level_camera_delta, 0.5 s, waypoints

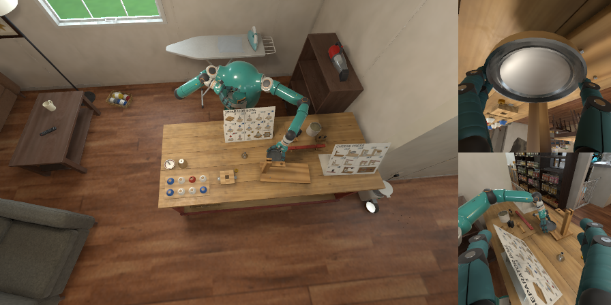R 43 1030 896, 85 29 -43, -44 -1 -90, 126, tips 0 -75 146, 12 74 147, -12 74 147. L 385 1388 618, -28 92 -27, 68 -1 -73, 126, tips 0 75 145, 12 -72 147, -12 -71 147. Base. Camera 2351, 1 91 42, 100 -1 0

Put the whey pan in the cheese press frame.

R500500500 L530536423498472500488t500483505i500514504m500516504 B500500500
